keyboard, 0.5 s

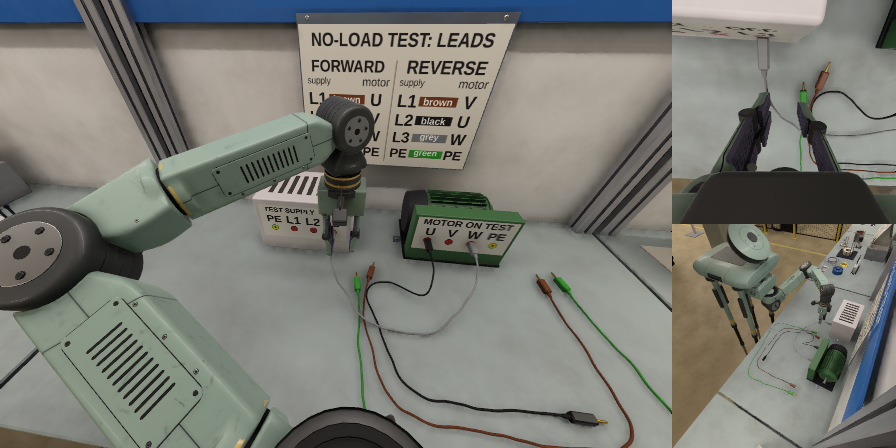R 11 361 371, 0 100 0, 100 0 -8, 34. Base. Head 7 40. Camera 477, 0 64 77, 100 0 0

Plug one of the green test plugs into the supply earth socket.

> d34 f42 s32 q4
